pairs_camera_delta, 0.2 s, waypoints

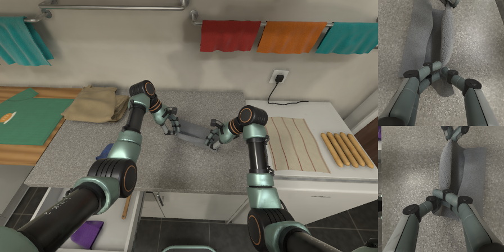R 85 71 728, -53 42 73, 18 -79 58, 0, tips 0 -5 145, 12 -8 142, -12 7 147. L -62 22 766, 46 63 62, -31 77 -56, 0, tips 0 9 146, 12 -7 148, -12 -7 146. Base. Head 0 50. Camera 837, 0 -64 -77

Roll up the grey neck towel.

R: position x=-1 y=+1 z=-2 rotation rx=+0.5 ry=+0.0 rz=+0.1 thumb thumb_x=+0 thumb_y=+29 thumb_z=-20 index index_x=+0 index_y=-12 index_z=-8 middle middle_x=+0 middle_y=-26 middle_z=-13 | L: position x=-1 y=+1 z=-2 thumb thumb_x=+0 thumb_y=-32 thumb_z=-21 index index_x=+0 index_y=+26 index_z=-15 middle middle_x=+0 middle_y=+23 middle_z=-13 | base forward=+10 left=-3 turn_left=-0.4 | head pan=+0.2 tilt=+0.1
